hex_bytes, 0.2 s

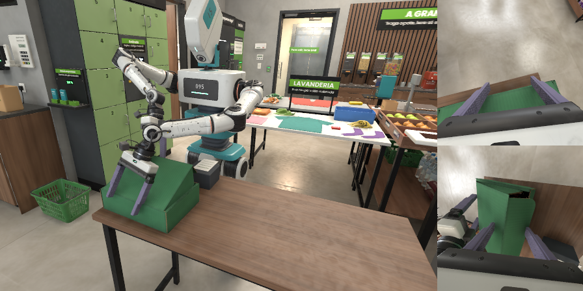R -248 407 871, 5 88 -47, 39 41 82, 86. L -316 479 676, -38 88 -29, -84 -20 51, 114. Base. Camera 558, 1 36 93, 100 -2 0

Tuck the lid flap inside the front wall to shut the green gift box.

8047EB80989A8077D75D58008008008008008001B0800800800
